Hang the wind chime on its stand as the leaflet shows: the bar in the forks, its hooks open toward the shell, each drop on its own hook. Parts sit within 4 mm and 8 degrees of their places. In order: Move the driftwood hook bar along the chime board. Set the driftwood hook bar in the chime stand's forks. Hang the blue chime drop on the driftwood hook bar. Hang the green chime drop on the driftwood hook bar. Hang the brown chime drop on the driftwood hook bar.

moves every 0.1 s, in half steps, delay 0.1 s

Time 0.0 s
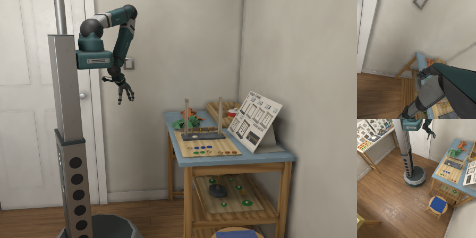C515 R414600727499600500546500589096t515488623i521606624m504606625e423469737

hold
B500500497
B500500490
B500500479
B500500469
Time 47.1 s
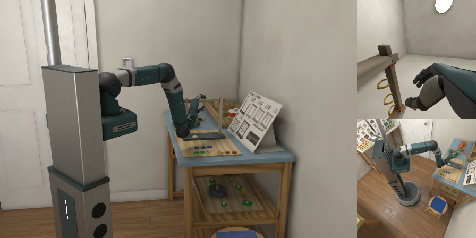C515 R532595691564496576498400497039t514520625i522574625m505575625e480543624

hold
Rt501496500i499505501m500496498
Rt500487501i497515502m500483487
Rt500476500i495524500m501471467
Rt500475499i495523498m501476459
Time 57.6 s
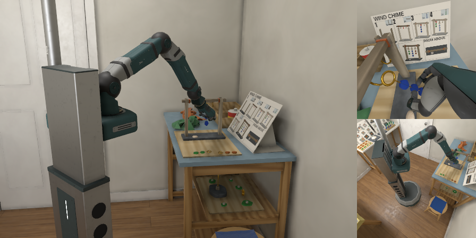C515 R537618691485569571591538482008t518531606i518563608m506545563e477508614

R496512517506500499500
R496514517
R498516515
R498516515
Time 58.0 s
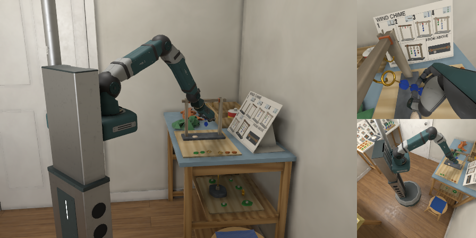C515 R536620695486567573591538483008t518531606i518563608m506545563e477511616

R498518515500498500500
R499518513
R499518511
R499510504
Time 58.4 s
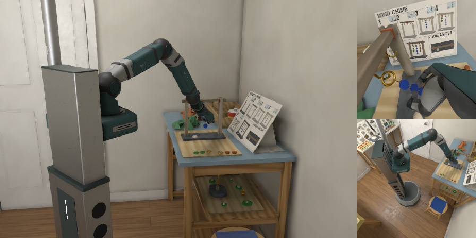C515 R536624698485567573591538484008t518531606i518563608m506545563e477515618

hold
R500500500
hold
Rt499502499i500497499
Rt500501500i500499500
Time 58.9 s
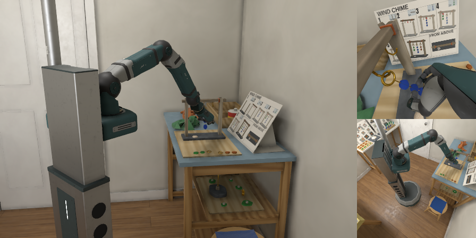C515 R536626699485566573591538484008t518531606i518563608m506545563e477516618

Rt500499500i500501500
Rt500496501i500503500
hold
Rt500498500i500502500m500500502
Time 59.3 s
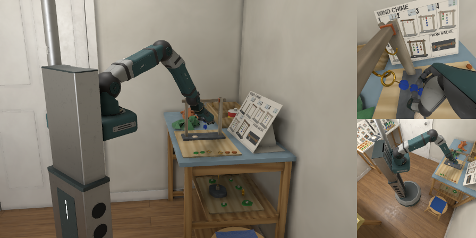C515 R536626699485566573591538484010t518529607i518564608m506545563e477516618

Rm500499506
hold
Ri499501500m500500506
Rm500500506
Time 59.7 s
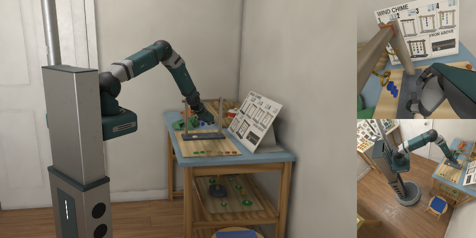C515 R536626699485566573591538484012t518527607i518566608m506544568e477516618

hold
hold
R503498487499502502500m500500501
R504492468499506502500m500500501
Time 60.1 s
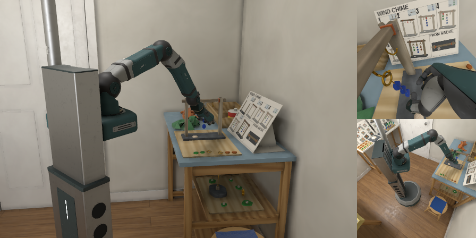C515 R536626699485566573591538484013t518527607i517567608m506544573e477516618

R504490450498510507500
R499494440494516516500t500499500i500501500
R494502444488520526500t499497500i500503500
R492504452487522528500
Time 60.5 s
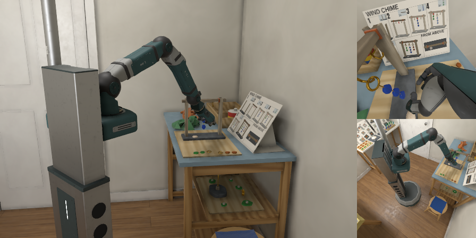C515 R536624690486567573587543477013t518527607i517567608m506544574e478511615

R492506459485522529500
R488508462485522529500
R489510464483522529500
R489510466483524529500
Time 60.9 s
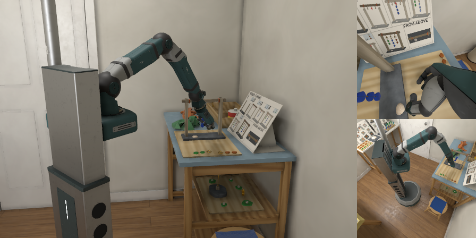C515 R534626681483571569572556459017t517524607i517570608m506544574e478508612

R489508466482524527500
R487510466482524525500
R487510466482524525500
R487510466480524526500
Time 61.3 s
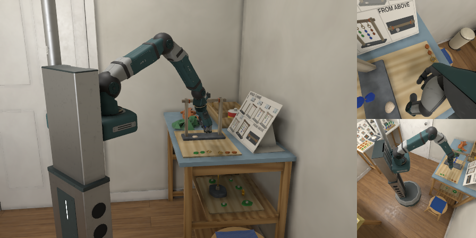C515 R531628673480575563551563441017t517524607i517570608m506544574e479508612

R487510466479524524500
R488510468479524522500
R488510468477524522500
R485510467477524522500
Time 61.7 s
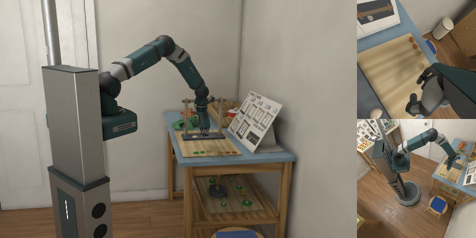C515 R528630666478580556528560425017t517524607i517570608m506544574e481511612

R488510468476524520500
R487512466476524519500
R487512466474524519500
R487512466474524519500
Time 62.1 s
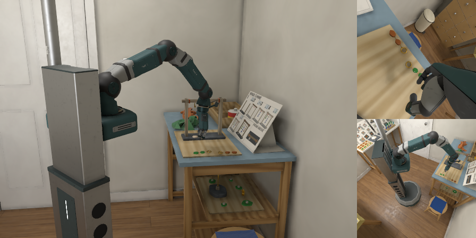C515 R525633659474585546506549413017t517524607i517570608m506544574e483517613

R488512468473522517500
R488512468473522517500
R487516466471522518500
R487518466471522516500
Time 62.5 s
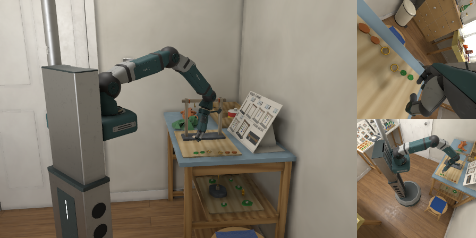C515 R523635651470589534485531406017t517524607i517570608m506544574e486525613

R490524468470520514500
R490530469472520513500
R492536475476514510500
R494540483485510508500
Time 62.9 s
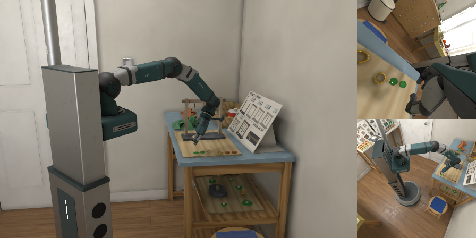C515 R520640644465591520468508406017t517524607i517570608m506544574e489537614

R498532490493504504500
hold
hold
R498498500500500500500
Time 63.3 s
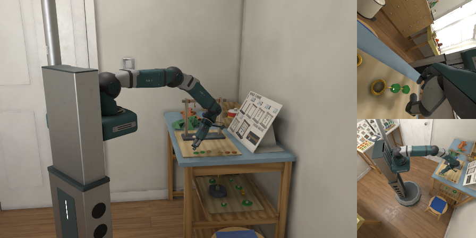C515 R519646641462591515464500407017t517524607i517570608m506544574e490546614

R498500500
R500510502
R500528502
R500538502
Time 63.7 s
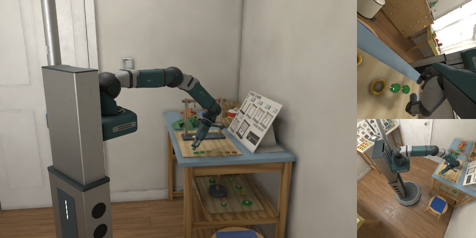C515 R519647641462591515464500407017t517524607i517570608m506544574e490547614

R500538500
R500526500
hold
Rt500499500
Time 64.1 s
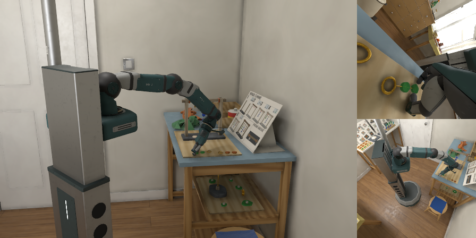C515 R519653641462591515464500407017t517524607i517570608m506544574e490555614

Rt500501500i500499500
Rt501505500i500495501
hold
hold
Ri501495500
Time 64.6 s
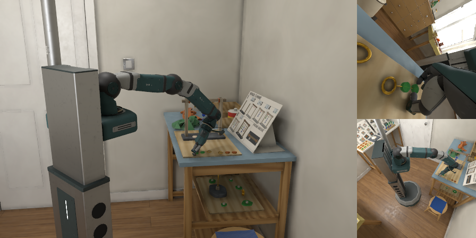C515 R519653641462591515464500407013t517528607i517568608m506544574e490555614

Ri501495500
Rt500496500i501495500
Rt500498500i500499500
Rt500503498i500497498m500500499
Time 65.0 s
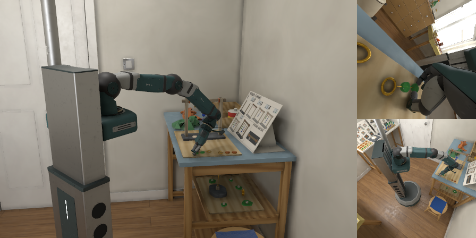C515 R519653641462591515464500407010t518529607i518564608m506544574e490555614

Rt500509497i501493497m500500497
Rt501510496i502491496
Rm500500497
Rt501509497i502491497m500500497
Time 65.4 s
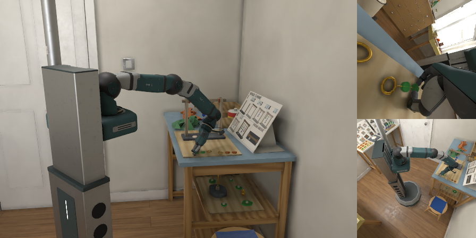C515 R519654641462591515464500407008t517530606i518563607m506544572e490555614

Rm500500497
Ri501490496m500500497
Rm500500497
R500496500
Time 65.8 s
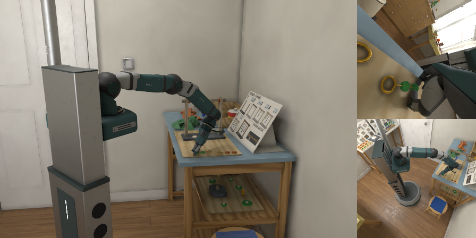C515 R519653642462591515464500407007t518531606i518563607m506544568e490555614

R500484500m500500497
R501468504504498499500t500507497i501492496m500500497
R502454508512492497500t500504498i501495498
R500450515519486493500t500503498i501496498m500501498
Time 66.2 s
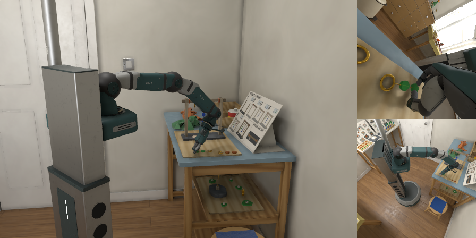C515 R519650642462591515465501406007t518531606i518562607m506544565e490550614

R499456521525482492500
R501466527529478491500
R501472529530476488500t499503498
R501474529528474489500
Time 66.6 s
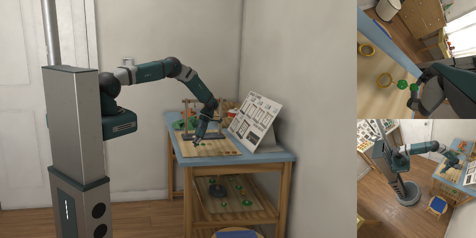C515 R519642646465590526477519404007t518531606i518562607m506545563e488533614

R501474529528474487500
R501476529527474485500
R503476528527474485500
R503474528525474485500
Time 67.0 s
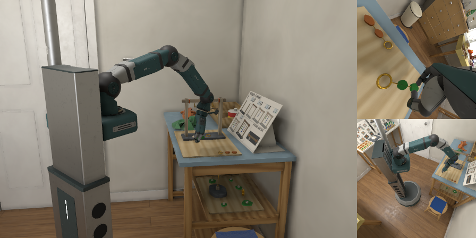C515 R520636653467587538498539408007t518531606i518562607m506545563e484521613

R503474530525474483500
R502476531524474481500
R502476531524474481500
R503474530522472482500
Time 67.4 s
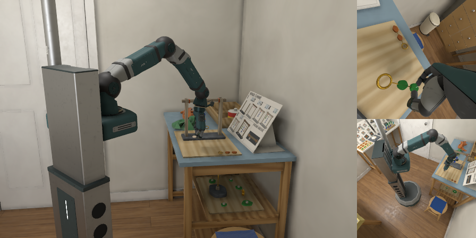C515 R520631659469583547520554418007t518531606i518562607m506545563e481511612

R506474532522472480500
R506476532521474478500
R503476530521474478500
R504474532519474479500
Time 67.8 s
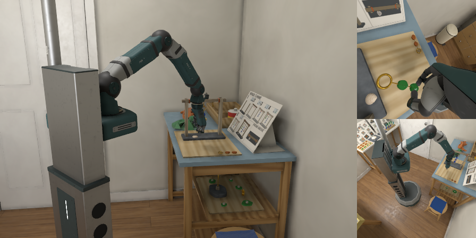C515 R521626666471579554544561434007t518531606i518562607m506545563e477504611

R504474532519472477500
R503474534519472477500
R503476536518474475500
R504478540516476475500
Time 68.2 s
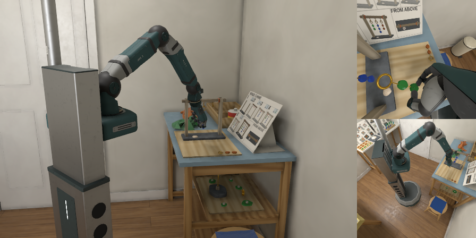C515 R522620673473576558565559453007t518531606i518562607m506545563e474500610

R503482543515476478500
R499486546512480481500
R497494544507484488500
R498498532504490493500
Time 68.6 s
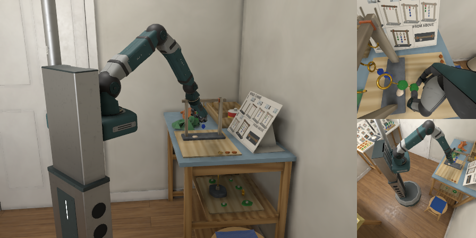C515 R523616682474575562581551471007t518531606i518562607m506545563e472499611

R498500515
R499500504
hold
hold
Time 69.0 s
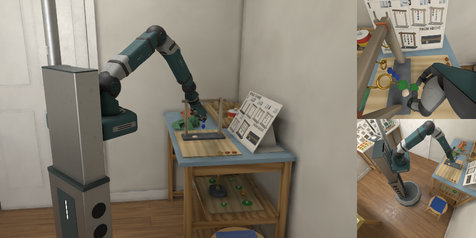C515 R523616686474574562584549476007t518531606i518562607m506545563e471500612

R500500500502502500500
R499502502505502497500
R499502504507502496500
R499504504507502496500
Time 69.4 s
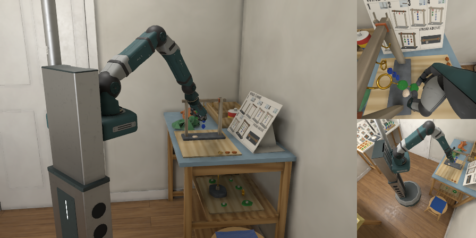C515 R523616687475573563584549476007t518531606i518562607m506545563e471500613

R499504504509502496500
R499504504509502494500
R499504504509500494500
R499504504507502496500
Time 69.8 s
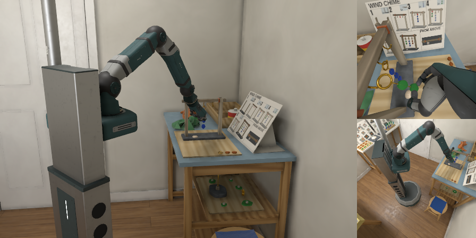C515 R523617688479570568585547478007t518531606i518562607m506545563e471501613

R499504504507502496500
R499504504509502496500
R499506504509502496500
R500506506509502496500
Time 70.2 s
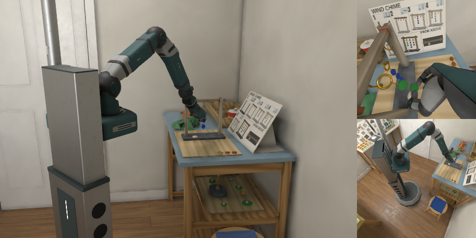C515 R523618689482567572587545480007t518531606i518562607m506545563e471502614

R499510511505500497500
R498514515
R497518519502498500500
R497520519
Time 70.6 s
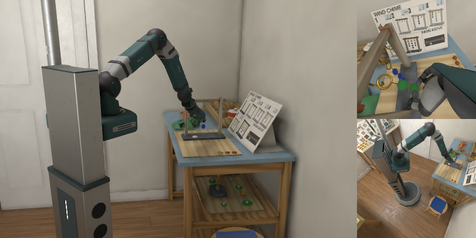C515 R523620691483565575588544481007t518531606i518562607m506545563e472504615

R498520517
R499520513
R500516508500500500500
R499508502
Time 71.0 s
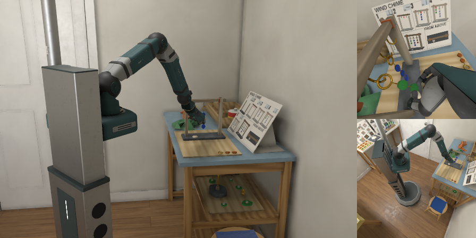C515 R522624695482564575588545482007t518531606i518562607m506545563e472509618

hold
R500498500500500500500
Rt500502499
Rt500501499i500498499
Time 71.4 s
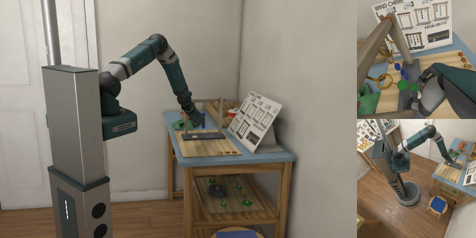C515 R522625696482564575588545482007t518531606i518562607m506545563e472509618

Rt500499500i500501500
Rt500497500i500503500
Rt500496501i500504500
Rt500497500m500500501
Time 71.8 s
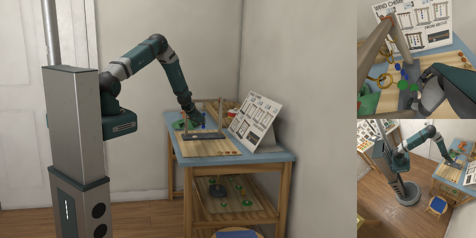C515 R522625696482564575588545482009t518530606i518563607m506545563e472509618

Rm500499505
Rm500499506
Rm500500506
Rm500500506
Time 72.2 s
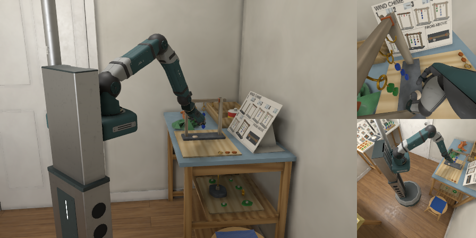C515 R522625696482564575588545482013t518527606i518566607m506544567e472509618

Rm500500505
Rt499500500
R500500494m500500502
R505496478500502500500
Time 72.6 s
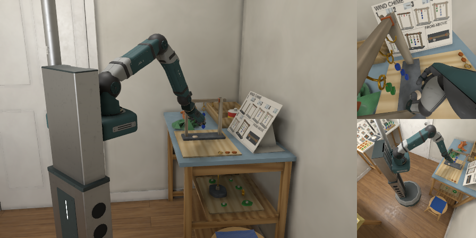C515 R522625696482564575588545482013t518527606i518566607m506544573e472509618

R511492460498502499500i499500500
R517492446492494492500
R525494444486484485500t500497500i499504500
R529498451482478480500
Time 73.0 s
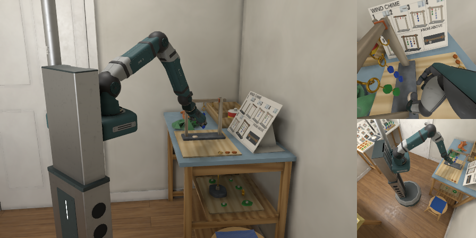C515 R524624688483566573589542482013t517527606i517566607m506544574e473506615

R530502464482474478500
R529504470480472478500
R529506470481472480500
R528506472481472480500
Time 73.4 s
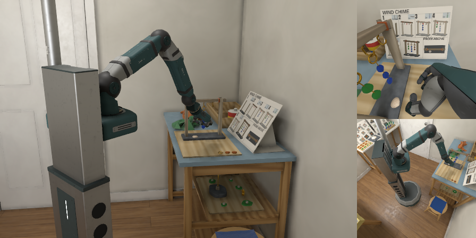C515 R530625679482578560596527494018t517524606i517570607m506544574e477505611

R528506472481472480500
R528506472481472480500
R528506472481474480500
R530506472481474480500
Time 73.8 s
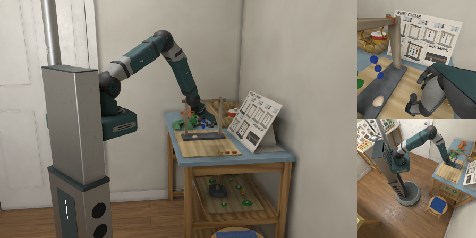C515 R535626673483588545598513511018t517524606i517570607m506544574e479505609

R530506472481472480500
R530508472481472480500
R530510472481474480500
R528510472481474482500
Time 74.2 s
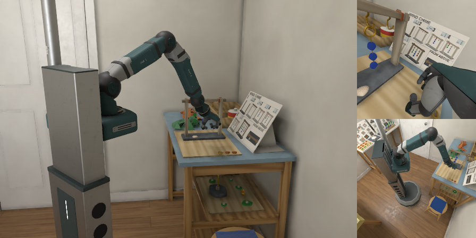C515 R542628666489595529595502530018t517524606i517570607m506544574e482506607

R528510472479472481500
R528508472479472481500
R528510472481474480500
R528512472481474480500
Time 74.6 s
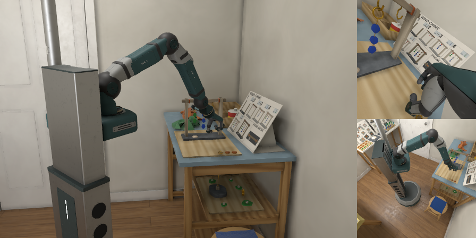C515 R548630660498599513587495548018t517524606i517570607m506544574e485508605

R528512470479474481500
R526512473479472481500
R526512473479474481500
R526514473479474481500
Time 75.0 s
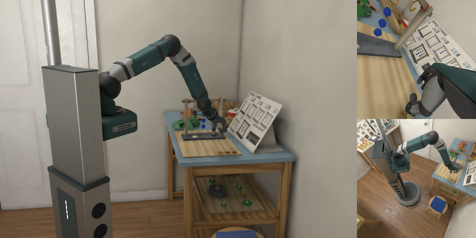C515 R554633654511599499575493565018t517524606i517570607m506544574e488510603

R526518473479474481500
R524522473479474481500
R524524473479474481500
R524530473479476483500
